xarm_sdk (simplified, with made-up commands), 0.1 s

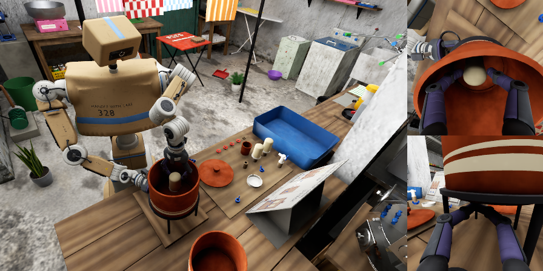R 486 159 103, 68 71 17, 73 -69 -2, 0, tips 0 -6 145, 0 7 146. L 499 175 224, 0 0 -100, 59 81 0, 44, tips 0 31 146, 0 -30 146. Base. Camera 1032 44 907, -70 30 -65, 33 94 9
right.set_servo_cartesian([486.0, 158.8, 102.9, -6.1, -79.9, -127.5])
right.set_gripper_position(0)
right.move_thumb(0.0, -6.5, 145.2)
right.move_index(0.0, 7.2, 145.6)
left.set_servo_cartesian([499.0, 175.4, 223.8, 179.8, -0.1, 143.7])
left.set_gripper_position(297)
left.move_thumb(0.0, 30.6, 145.8)
left.move_index(0.0, -30.1, 146.3)
base.move(0.0, 0.0, 0.0)

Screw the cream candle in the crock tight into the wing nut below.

right.set_servo_cartesian([485.8, 158.5, 102.7, -6.1, -79.9, -127.5])
right.move_thumb(0.0, 18.7, 130.0)
right.move_index(0.0, -30.7, 118.6)
left.set_servo_cartesian([499.2, 175.5, 223.8, 180.2, 0.2, 171.2])
left.set_gripper_position(344)
left.move_thumb(0.0, 34.6, 145.8)
left.move_index(0.0, -33.6, 147.1)
base.move(0.0, -0.1, 0.0)
